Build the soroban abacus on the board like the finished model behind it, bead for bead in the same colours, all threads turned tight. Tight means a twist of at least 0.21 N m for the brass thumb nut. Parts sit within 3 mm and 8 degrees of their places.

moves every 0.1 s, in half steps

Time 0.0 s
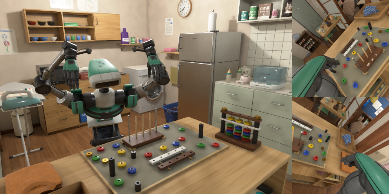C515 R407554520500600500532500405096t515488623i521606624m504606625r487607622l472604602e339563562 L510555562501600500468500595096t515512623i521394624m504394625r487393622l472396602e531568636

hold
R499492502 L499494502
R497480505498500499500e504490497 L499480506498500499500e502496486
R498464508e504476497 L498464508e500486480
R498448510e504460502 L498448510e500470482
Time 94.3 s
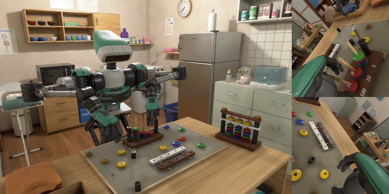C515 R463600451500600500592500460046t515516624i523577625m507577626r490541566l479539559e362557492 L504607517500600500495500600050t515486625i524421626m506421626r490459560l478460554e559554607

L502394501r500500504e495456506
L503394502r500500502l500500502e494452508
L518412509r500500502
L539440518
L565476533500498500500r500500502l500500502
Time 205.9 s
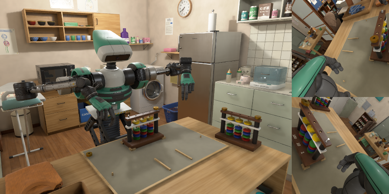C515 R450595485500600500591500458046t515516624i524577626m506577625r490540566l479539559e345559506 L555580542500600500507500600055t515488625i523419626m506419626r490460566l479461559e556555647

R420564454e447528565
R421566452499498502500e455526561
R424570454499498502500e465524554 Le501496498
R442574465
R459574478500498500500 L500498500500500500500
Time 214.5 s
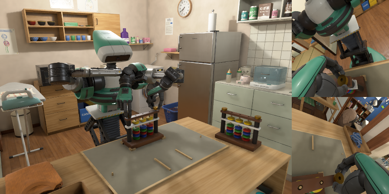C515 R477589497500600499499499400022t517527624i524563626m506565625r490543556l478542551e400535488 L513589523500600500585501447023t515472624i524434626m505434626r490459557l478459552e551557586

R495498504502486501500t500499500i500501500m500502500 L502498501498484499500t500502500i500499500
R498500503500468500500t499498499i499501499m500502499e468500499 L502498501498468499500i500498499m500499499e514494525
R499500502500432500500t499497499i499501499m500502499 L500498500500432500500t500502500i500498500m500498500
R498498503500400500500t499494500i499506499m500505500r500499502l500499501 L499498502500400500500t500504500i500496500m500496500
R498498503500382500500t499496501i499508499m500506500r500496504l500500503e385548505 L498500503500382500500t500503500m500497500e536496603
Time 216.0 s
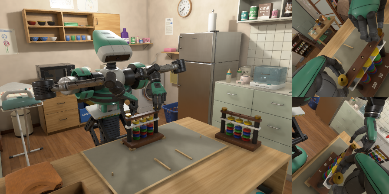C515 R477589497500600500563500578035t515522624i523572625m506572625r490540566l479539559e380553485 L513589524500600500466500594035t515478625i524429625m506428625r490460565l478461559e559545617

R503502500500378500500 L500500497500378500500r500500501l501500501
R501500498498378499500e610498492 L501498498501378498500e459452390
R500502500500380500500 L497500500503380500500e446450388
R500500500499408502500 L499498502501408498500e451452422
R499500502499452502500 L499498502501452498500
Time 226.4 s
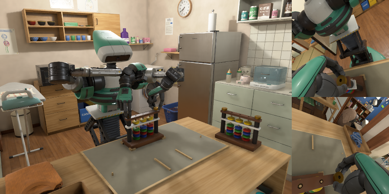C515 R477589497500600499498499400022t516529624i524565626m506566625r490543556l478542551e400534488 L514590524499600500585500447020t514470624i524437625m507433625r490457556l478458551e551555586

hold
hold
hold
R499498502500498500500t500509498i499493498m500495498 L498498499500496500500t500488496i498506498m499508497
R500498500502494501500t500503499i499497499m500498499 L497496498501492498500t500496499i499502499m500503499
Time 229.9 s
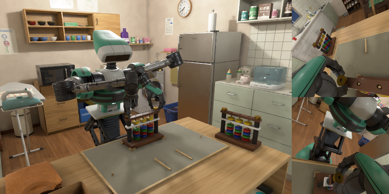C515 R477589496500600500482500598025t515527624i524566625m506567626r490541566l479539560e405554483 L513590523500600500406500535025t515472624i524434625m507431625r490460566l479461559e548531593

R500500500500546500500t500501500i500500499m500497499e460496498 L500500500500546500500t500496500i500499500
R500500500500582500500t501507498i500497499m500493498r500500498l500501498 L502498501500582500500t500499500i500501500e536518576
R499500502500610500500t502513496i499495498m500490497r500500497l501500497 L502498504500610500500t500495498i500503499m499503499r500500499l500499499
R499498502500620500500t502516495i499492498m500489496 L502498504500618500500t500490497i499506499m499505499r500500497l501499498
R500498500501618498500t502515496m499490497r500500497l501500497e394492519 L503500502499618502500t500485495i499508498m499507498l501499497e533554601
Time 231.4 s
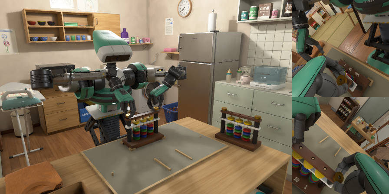C515 R477590497500600501569500428021t515529624i524565625m506566626r490542557l478541552e378542488 L514590524500600500597499522021t517470624i524436625m506433625r491459558l478459552e558555605

R500498500499620502500r499501499l500501499 L501498496499622502500e463492391
R500498500499616502500 L501498496500618500500
R500498500499584502500 L498496496500584500500r500499499
L498496496502540501500
R499498502
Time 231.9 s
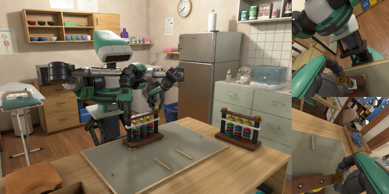C515 R477589496501600500498500400021t515529624i524564625m506566626r490542556l478542551e399534488 L514590523499600500585501447021t517469624i524435625m506433625r490458556l478458551e551555586

Rt502510497i499495499m500492497r500501500 L496498499
Ri499496499 Lt498486495i499509497r500499500
Ri498495499 L500500500
hold
L498498499
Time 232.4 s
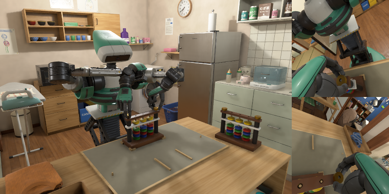C515 R477589497500600499499499400022t516529624i523565625m506566626r490543556l478542551e400534488 L514590523499600500585501447021t516470624i524436625m506433625r490457556l478458551e551555586

hold
Rm500493498 L498498499t499486496
Rt500505499i500497499m500497499 L498498499500498500500t499494499i499504499m500503499
R499498502500496500500t500499500i500501500m500499500 L497496498498496499500t500501500i500499500m500500501
R499498502500490500500m500501500 L497496498500490497500m500499500
R500498500500484500500t500498500i500502500m500502500 L497498498501482498500t500501500i500498500m500498500
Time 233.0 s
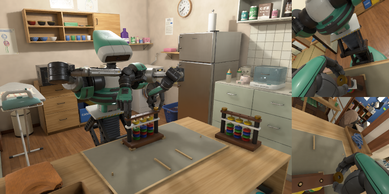C515 R477589497500600499503499400025t516527624i523567625m506567626r490543556l478542551e399534488 L514590523500600500587500451024t517472624i524434625m506432626r490457556l478458551e551555587

R500498500500456500500t500498500i500502500m500502500 L498498499500454500500t500502500i500498500m500498499
R499500502500418500500t500497500i500503500m500503500 L497498500500418500500t499503500i500497500m500496500e530498567
R496500502500390500500t500496500i500504500m500503500 L498498503500390500500t499504500i500497500m500498500
R496498502500382500500t500497500e385548507 L498498503500380500500t500502500i500497500
R496498499501382498500m500502499r500498503l501498502 L498498503500382500500t500502500r500501502l500501501e525490605
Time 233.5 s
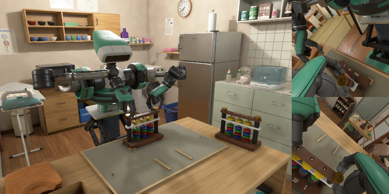C515 R477590497499600500564501423033t516523624i523571625m506571626r490543556l478542551e380541488 L514590523501600500599499516031t516475624i524430625m506428625r490457556l478458551e558555603

R498498499500386497500r500499503l501497503 L499498502500386500500t499502500l500501503
R500498497500390497500t499499500r500498507l501498506 L499498502499388502500i499499500r500502506l501502506
R500500497500392497500m501500500r500500504l500499504 L499500502499392502500t499502500r500501504l500501504e502476568
R500500497501394498500r500499503 L499500502498394499500
R500500497501396498500r500500502l500500502e525528486 L497498500500394500500r500500502l500500502
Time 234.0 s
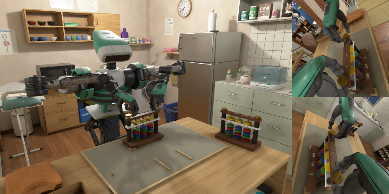C515 R477589497499600499599501517035t515522624i523571625m506572625r490541562l478539557e370550489 L513590524501600500537499593034t515478624i523428625m506429625r490459562l478460556e560549621

R501502498500394500500r500500502 L497500498500394500500
R501500498500390500500r500500502 L498500496500390500500r500500502
R501500498500388500500r500500502l501500502 L500500497500388500500r500500502l500500502e484452441
R500500500500384500500 L500500497500382500500r500500502
R500500500500380500500r500499501 L500498497501380498500r500500502
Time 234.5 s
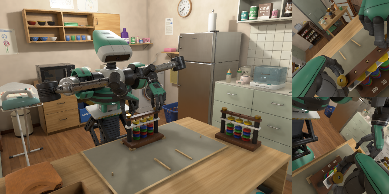C515 R477589497500600500543500590035t515522624i523571625m507572625r490541565l479539559e386555484 L513590523499600500445500584035t515478624i523428625m506429625r490459565l478460559e557540613

R500502500500378500500r500499501e610496492 L498500499501378498500l501500501e455454385
R500500497500382500500 L500500497501380498500r500501501e443454389
R500500497499414502500 L498500499501412498500l501501501
R500498500499456502500 L497498500501456498500e472480460
hold
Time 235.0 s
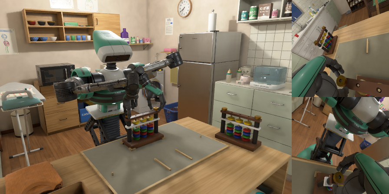C515 R477589496500600501475499597035t515522624i523571625m507572625r490540566l479539560e406554483 L513590523500600499404500529035t515478624i523428625m506429625r490460566l479461560e547531592

hold
hold
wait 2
L500500500
L500500500
hold
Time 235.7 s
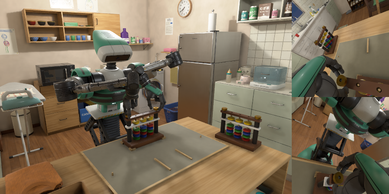C515 R477589496500600500474500597035t515522624i523571625m507572625r490540566l479539560e407554483 L513590523500600500404500528035t515478624i523428625m506429625r490460566l479461560e547531592

hold
R500500500500504500500t500503500i500497500m500496500 L500498500500502500500t500497500i500504500m500504500
R500500500500506500500t500504500i500495500m500495500 L500498500500506500500t500496500i500505500m500505500
R500500500500508500500m500495500 L500498500500508500500i500505500m500505500
R500500500500508500500t500503500i500495500m500495500 L500500500500508500500t500497500i500505500m500505500
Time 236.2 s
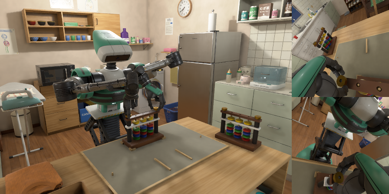C515 R477589496500600500478500598026t515526624i523567625m507567625r490540566l479539560e406554483 L513590523500600500405500532026t516474624i523433625m506433626r490460566l479461560e547531592

R500500500500512500500t500503500i500495500m500495500 L499500502500512500500t499497500i500505500m500500499
R499500502500522500500t500503500i500495500m499500500 L499500502500522500500t499497500i500505500m500499500
R499500502500558500500t500499500i500499500m500499499e448498496 L502500501500556500500t500497500i500503500m500499500
R500500500500592500500t501506499i500497499m500496498r500500499l500500499 L502500501502592501500t500498500m500502500e540526584
R500498500500614500500t502512497i499496498m500492497r500500497l500500497 L502498504500614500500t500492498i499505498m500505498r500499498l500499498
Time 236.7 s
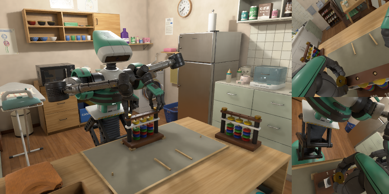C515 R477590497499600500524500597023t515528624i524564625m507567625r490540566l479539559e397554483 L513590523500600501429499571023t516473625i524436626m506433625r490460566l479461560e552534601

R502498501498620499500t502516496i499492498m499490497l501500497e391492514 L502498504500620500500t500485495i499507497m500508497r500500497l501500497
R502498501498618499500i499492498r500500497 L504500505497618500500t500483495i499509497
R500498500501614498500t501515496m499490497r500500497l501501497 L504498505497614500500t499484495m499508497r500500497l501500497
R500498500501610498500 L505498504499610502500m499508498r500500497
R500498500501608498500r500500497e443480523 L504498501499608502500i498510497l500500498e509532522
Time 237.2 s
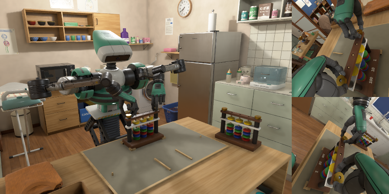C515 R477590497499600500590501543021t515529624i524563625m506566626r490540561l479540555e374552487 L513591524501600501510499599020t517470624i524436625m506434625r490460562l479461556e559546621

R500498500498606499500r500500497l500500498 L506498499499606502500t498486496r500500497l500500498
R499498502498608499500 L506496499499608502500e507542470
R499498502500610500500t500514496m500489496r500501497l500500498 L506498499499610502500m500508497r500500497l500499498
R500498500500614500500 L505498496499614502500
R500498500500616500500e566452489 L505498496499616502500e488516409
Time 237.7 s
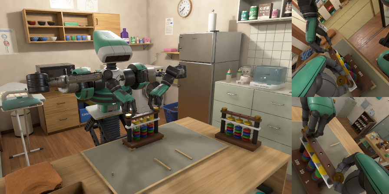C515 R477590497500600501588501453021t515529624i524563625m506567626r490541557l479540552e372546489 L513591524501600500586499552021t517471624i524437625m506434625r491460558l479460553e560554612

R500498500499620502500i498492497r499501499l500501499 L504498495500620503500r499499499l500499498
R500498500499620502500e610442492 L504498495502622501500e468500392
R500498500499620502500 L502498494500620500500e461492394
R498498499499606502500r500502499l500501499 L502496494500606500500t497485495r500499499l500499499
R497498500499566502500 L499496494500566500500
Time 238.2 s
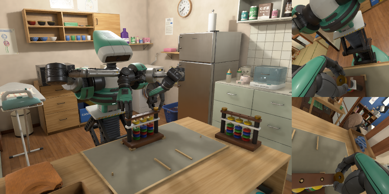C515 R478590497501600500503500400021t515529624i524563625m506566626r490542556l478541551e396535487 L514591523500600500587500451020t517470624i524436625m506434625r490459557l478459551e553555589

hold
Lt497486496r500498499
hold
R498500499500500500500 L498498499
hold
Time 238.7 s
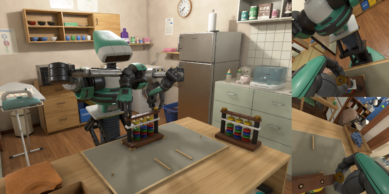C515 R478590496501600500498500400021t515529624i524563625m506566626r490543556l478542551e400535488 L514591524500600500585500447020t516470624i524437625m506433625r490457556l478458551e551555586

L498498499
hold
hold
L498500499
hold
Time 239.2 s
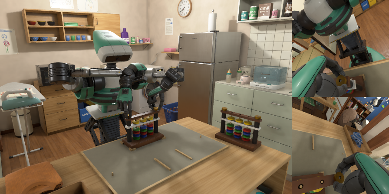C515 R478590496501600500498500400021t515529624i524563625m506566626r490543556l478542551e400535488 L514591524500600500585500447020t515470624i524437625m506433625r490457556l478458551e551555586

hold
hold
R498498499500498500500t500514496i499494498m500491496 L499498494500498500500t499487496i499508497m500508497
R499496502502494501500t500506498i500497499m500496498 L499496492500494500500t499494499i499504499m500504499
R499496502502488501500t500499500i500501500m500501500 L498496493500486500500t500501500i500499500m499500500
R499498502500474500500 L498496496500474500500m500499500
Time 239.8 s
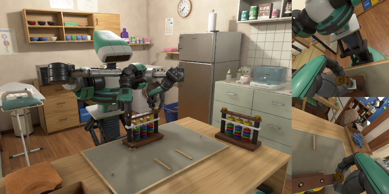C515 R478590497500600500502500400022t516529624i524564625m507567626r490543556l478542551e399535488 L514590523500600500587500450022t515471624i524436626m506432626r490457556l478458551e552555587

R497498500498440499500t499498500i499501500m500501500 L497498498500440500500t500502500i500499500m500499500
R496498502498406499500t499498500i500502500m500502500e404530499 L498498499501404498500t499502500i499499500m500498500e534498579
R496498502500386500500t499496500i500504500m500504500 L497498500501382498500t500504500i499498500m500497500
R497498500500380500500t499495500i500506500m500504500r500498504l500499504 L499498502500378500500t500505500i499494499m500495499r500502504l500502504e529486609
R498500499498382499500t500496500i500506500r500499504l500499503 L499498502499382502500i499494499m500497499r500501504l500501503
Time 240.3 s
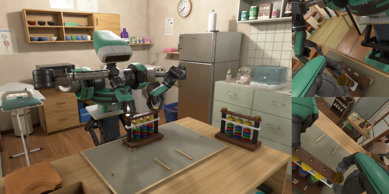C515 R477590497498600500570501429031t515524624i524569625m506571626r490543556l478541551e378543488 L514590523501600501597499524030t515475624i524431626m506428626r490458556l478459551e558554605

R498498499500386497500i500503500r500498507l501498506 L499498502499386502500t500503500i500496499m500500499r500502507l501502506
R498500499500390497500r500500504l500500503 L498500503500390500500i500499500m500501500l500501503
R498500499501392498500r500500504l500500503 L496498502500392500500r500500504l500500502e500472557
R501500498501394498500r500500502l500500502e510514493 L497500500500394500500r500500502l500500502
R501500498501396498500r500500502 L498500499499394502500i500501500r500500502
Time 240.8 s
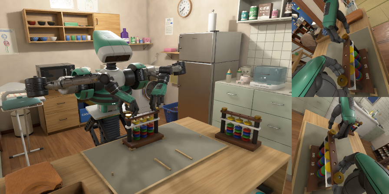C515 R477590497499600500599501515035t515521624i524572625m506572626r490541564l478540557e370551489 L513590524500600501538499593035t515478624i524428625m506428625r490459564l478460557e559549621

R500498497501394498500 L500498497498394499500
R500502497500390500500r500500501l501500501 L500500497500390500500r500500502l500500502
R501500498500386500500r500499501 L498500496500386500500e483450433
R501500498500382500500e601506480 L498500496500380500500
R501500498500380500500r500499501l500499501 L500498497501378498500l501500501
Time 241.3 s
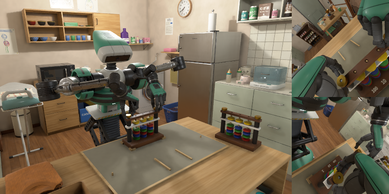C515 R477589497500600500545500589035t515521624i524572625m506572626r490540565l479540559e388554484 L513591523499600500447500585035t515478624i524428625m506428625r490459566l478460559e556538611

R498500499500378500500e608500495 L500498497501378498500
R500500500500390500500 L498500499501390498500
R500500500499430502500 L498500499502428497500
R500500500499472502500 L499498502
L499498502503494500500e495494494
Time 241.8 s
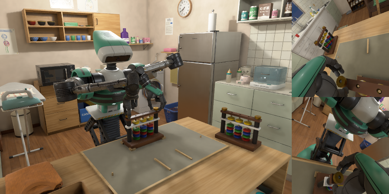C515 R477590496500600501475499597035t515521624i524572625m506572626r490540566l478539560e407554483 L513590522501600499404501528035t515478624i524428625m506428625r490459566l479461560e548533591

Le497492500
hold
Rm500499499
Rt500505500i500496500m500494499 L500500500500502500500t500496500i500504500m500504500
R500500500498504499500m500495500 L499500502500504500500
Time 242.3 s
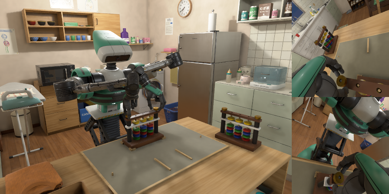C515 R477590496500600500475500597034t515522624i524571625m506570625r490540566l478539560e407554483 L513590523500600500404500528034t515477624i524429625m506428625r490459566l479461560e547532591

R500498500498508499500i500496500m500496500 L499498502500506500500i500504500m500504500
R500498500500508500500t500504500i500496500m500496500 L499498502500508500500t500497500i500504500m500504500
R500498500500510500500t500503500i500496500m499500500 L500498500500512500500t500497500i500504500m500504500
R500500500500516500500t500504500i500496500 L502500501500516500500t500497500i500504500m500499500
R499500502500542500500t500499500i500498500e462498497 L502500501499542502500t500499500i500504500m500499500
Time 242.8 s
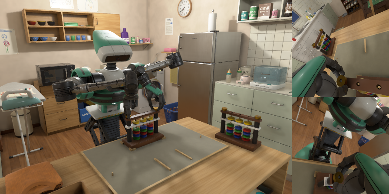C515 R477589496500600500483500599024t515527624i524566625m506568626r490540566l478539560e405554483 L513590523500600500407500536024t515473624i524435625m506433625r490459566l479461560e548532593

R499500502500580500500t501505498i499497499m500495498r500500499l501500499 L500500503499578502500i500499500m500501500
R499500502500608500500t501511497i499496498m500493498r500500497l501500497e402496502 L500500503500608500500t500493498i500502499m500505499r500500499l500500499e545536598
R502498501500618500500t501513497i499495499m500492498 L502498504500620500500t500486496i499505498m500508497r500500497l500500497
R502498501500618500500t501513497i499494499m500492498r500500497 L502498504500620500500t500482495i499508498m500509497
R502498501501614498500t501514496i499493498m500491497r500500497l501501497e406490523 L502500504499616502500r500500497e520544587
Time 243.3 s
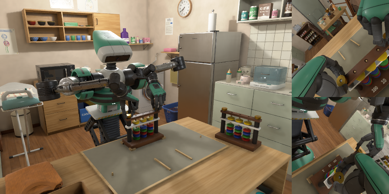C515 R477590497499600499562501578021t515529624i524564625m506567625r490540563l479539557e383554484 L513591523500600501465499594021t517471624i524436625m506434625r490459564l479460558e557541614

R502498501500610497500 L503498502497612500500t498485496r500500497l501500498
R502498501500608497500t501516496i499492498m500490497r500500497 L503498502499608502500t498486496l501499498
R502498501501606498500r500500497l500500498 L504498501499606502500r500500497l501499498
R502498501501606498500e477476515 L506498499499606502500t497486496m500509497r500500497l500500498e507544478
R502498501500606500500t501516495m500490496r500501497l500500498 L506498499498606503500
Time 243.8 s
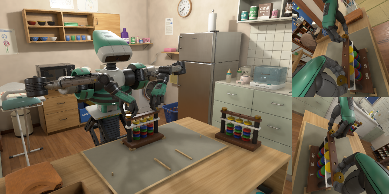C515 R477590497500600500600500497021t515529624i524563625m506567626r490540559l479540553e369550489 L513590524501600501554499584020t517470624i524436625m506433625r490459560l479460555e560550620

R502498501500608500500 L504498498500610503500r500499497l500500498
R501498498502612501500e552458491 L504498498500614503500
R501498498502616501500r499501499l500501499 L504500495499618502500
R501498498500620500500 L504500495499620502500r499499498l500499498e474508397
R501498498500622500500 L502500497499622502500e466494395
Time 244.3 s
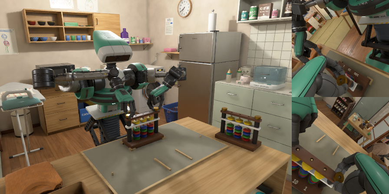C515 R478590497500600500555500416021t515530624i524564625m507567626r490541557l479541552e383540488 L514591523500600500600500504020t517470624i524436625m507433625r490458557l479459552e557556600

R501498498500620500500m499489496r500502499l500501499e622454503 L501498496500620500500
R500498500500588503500 L501498496502588501500
R499498502500542503500
L498500499500510500500t496487496r500499500l500499500
hold
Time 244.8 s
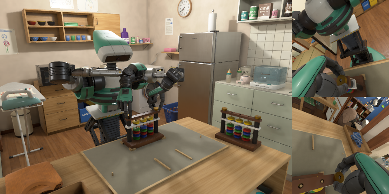C515 R478590496500600500498500400021t515530624i524564625m506567626r490543556l478542551e400534488 L514591523499600500585501447020t517470624i524436625m507433626r490458556l478459551e551555586

R497498500500500500500
hold
hold
L498500499
hold
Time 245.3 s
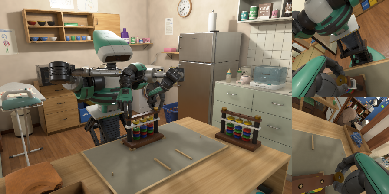C515 R478590496500600500498500400021t515529624i524564625m506567626r490543556l478542551e400534488 L514591523499600500585500447020t516470624i524436625m507433626r490457556l478458551e551555586

hold
hold
R498498499500496500500t501512497i499495498m500492497 L500498497500498500500t498490497i499505498m499508497
R498498499500494500500t500504499i500498499m500497499 L498498496501494498500t499497499i500502499m500503499
R498498499500486500500t500499500i500501500m500501500 L498498496501486498500t500501500i500499500m500499500
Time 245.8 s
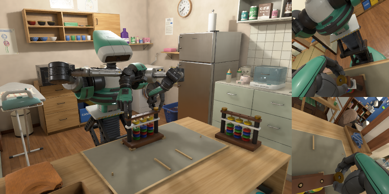C515 R478590496500600499500499400021t516529624i525564625m506566626r490543556l478542551e399534488 L514591523500600500586500448021t516470624i524436625m506432626r490457556l478458551e551555586

R497498500502474501500i500501500 L497498498500474500500t500501500i500499500
R497498500500440500500t499498500i500502500m500502500 L498498499500440500500t500502500i500498500m500498500
R499500502500406500500t499498500i500502500m500503500e405530497 L497498500500406500500t500502500i500498500m500498500e534496579
R497500500500386500500t499495500i500507500m500506500r500499501l500499501 L497498500500384500500t500506500i499495500m500495499r500501501l500501501
R496498502500380500500t499495500i499506500m500504500r500499502 L496498502500380500500t499505500i499495500m500496499r500502504l500500503
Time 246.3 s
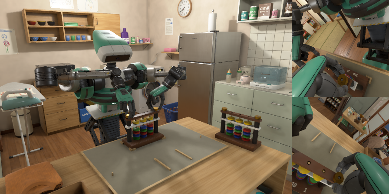C515 R477590497499600500562501422031t515524624i525569625m506572626r490542556l478541551e384539487 L514590523500600500599500513031t516475624i524431625m507428625r490458557l478458552e557555600

R497498500500382497500m500502500r500498506l500499504 L496500502500382500500t499504500m500499499r500501504l500501504e521490603
R498498499500386497500t500499500r500499504l501499504 L499500502500386500500t499502500r500501507l501502506
R498500499500390497500l501499506 L499498502499390502500
R500500500501392498500r500498503e484522501 L498498503499392502500i500501500r500501505l500501502e499472556
R501500498501394498500r500498503l500500503 L496500502500394500500r500500502l500500502
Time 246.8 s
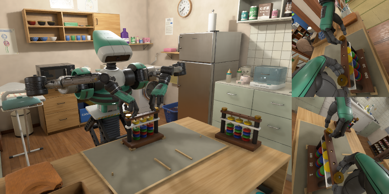C515 R477590497499600499600501506035t515522624i524572625m506572626r490540562l479539558e369549489 L513590524500600500546500589035t515478624i524428625m507427625r490460565l478460558e560551620

R500498497501396498500r500499503l500500502e532526484 L498500499500394500500r500500502
R500500497501394498500r500500502 L500500497500392500500
R500500497501390498500 L500498497500388500500l501501501e489460457
R501500498500386500500r500501501 L498498496500386500500
R500500500500382500500r500501501 L498498496500382500500e470444406
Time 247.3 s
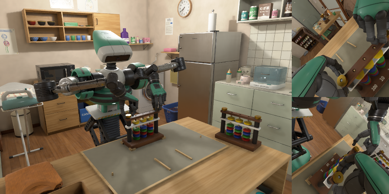C515 R477590497500600500554500584035t515522624i524572625m506572626r490540565l478539559e383554484 L513591523499600500456499590035t515478624i524429625m507427625r490460566l479461560e558542615

R500502500500380500500r500501501 L500500497501380498500
R501500498500378500500e610492496 L500498497501378498500
R501500498500390500500 L498500499501388498500e444458397
R500498500499430502500 L497498500501428498500
hold
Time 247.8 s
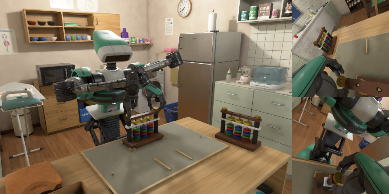C515 R477590496500600501475499597035t515522624i524572625m506572626r490540566l478539559e406554483 L513590523500600499404500528035t515478624i524429625m507427625r490460566l479461560e547531592

R497498500497496500500 L499500502503494500500
R500500500
L500500500
hold
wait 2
L499498502
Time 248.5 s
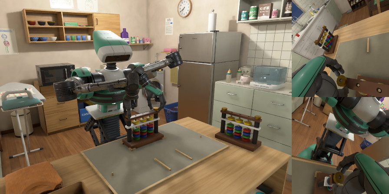C515 R477590496500600500475500597035t515522624i524572625m506572626r490540566l478539559e406554483 L513590523500600500404500528035t515478624i524429625m507427625r490460566l479461560e547531591

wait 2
Rt500501500m500498499
R500498500500502500500t500505500i500495500m500494499 L500500500500504500500t500496500i500505500m499504500
R500498500500504500500 L500500500500506500500
R500498500500508500500t500505500i500495500 L502500501500508500500i500505500m500504500
R499500502500508500500t500504500i500495500m500496500 L499498502500508500500t500497500i500505500m500504500
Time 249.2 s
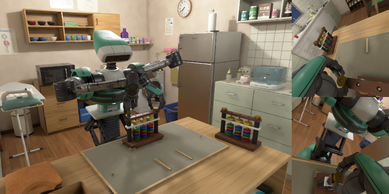C515 R477590496500600500477500597026t515527624i524567625m506567625r490540566l478539559e406554483 L513590523500600500405500531027t515474624i524433625m506431625r490460566l479461560e547531592

R499500502500512500500t500504500i500495500m500501500 L499498502500512500500t500497500i500505500m500504500
R499500502500522500500t500499500i500495500 L499498502500524500500t500497500i500505500m500501500
R500500500500558500500t500503499i500499499m500498499e450496498 L502500501499558502500t500496500i499500500m500499500e525510553
R500500500500592500500t501510498i499496499m500495499r500500498l500500499 L500500503499592502500t500497499i499503499m500502499
R499498502500614500500t501514496i499494498m500493498r500500497l501500497 L501500506500614500500t500491497i499506498m500505498r500500497l500500498
